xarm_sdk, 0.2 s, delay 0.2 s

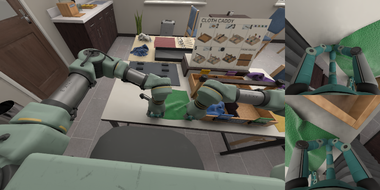R 353 -234 14, 0 0 -100, -100 5 0, 12, tips 0 -23 142, 4 -9 145, -5 -9 145. L 361 -44 14, 0 0 -100, 100 3 0, 6, tips 0 13 144, 9 -5 143, -9 -5 144. Base. Head 5 52. Camera 100 5 530, 61 5 -79, 9 -100 0
right.set_servo_cartesian([352.9, -233.6, 14.3, -179.9, 0.3, -92.6])
right.set_gripper_position(74)
right.move_thumb(0.0, -22.8, 141.8)
right.move_index(4.4, -8.9, 145.0)
right.move_middle(-5.1, -8.6, 145.2)
left.set_servo_cartesian([360.7, -43.6, 13.6, 179.8, -0.3, 91.4])
left.set_gripper_position(39)
left.move_thumb(0.0, 12.8, 144.1)
left.move_index(8.8, -5.5, 143.5)
left.move_middle(-9.2, -5.2, 143.8)
base.move(0.0, 0.0, 0.0)
head.move(4.9, 52.0)

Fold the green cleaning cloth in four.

right.set_servo_cartesian([356.2, -233.3, 13.9, -180.0, 0.2, -92.6])
right.set_gripper_position(83)
right.move_thumb(0.0, -16.3, 146.5)
right.move_index(11.6, 6.4, 146.5)
right.move_middle(-12.0, 7.0, 147.1)
left.set_servo_cartesian([363.9, -43.4, 13.5, 179.8, -0.3, 91.4])
left.set_gripper_position(5)
left.move_thumb(0.0, -3.6, 136.2)
left.move_index(-10.2, 5.9, 130.3)
left.move_middle(10.7, 6.1, 130.5)
